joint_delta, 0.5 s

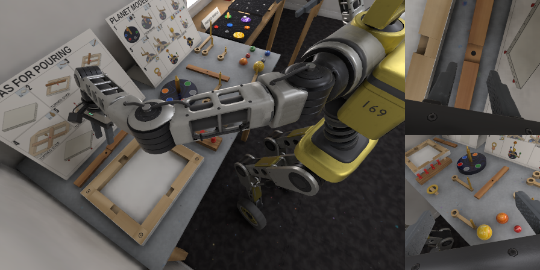R joints 19 46 14 127 -74 88 -25, 363 -191 263, 26 85 -46, 95 -30 -1, 110. L joints 81 67 -90 63 -109 88 110, 441 594 67, -13 32 -94, 92 38 0, 42. Torso joints 371. Base. Camera -43 549 604, 43 -33 -84, -64 -77 -2

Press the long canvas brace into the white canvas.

R500500499500500500500500 L488496500490506488497500
